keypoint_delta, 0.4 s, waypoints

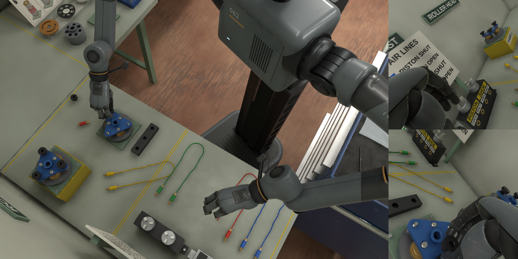R -323 1044 534, -1 100 -1, -13 -1 -99, 19, tips 17 29 123, 25 66 124, 6 63 124, -13 42 57. L 57 952 168, -34 93 -16, 90 37 22, 36, tips 17 -21 124, 26 -73 125, 6 -73 125, -13 -40 67. Camera 2023, -1 92 40, 100 1 0

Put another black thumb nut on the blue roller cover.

R558508470497500486507501514t502518495i499490497m500493497r500499500 L500500500497498498505502501t500500500i500501499m500500500r500500500
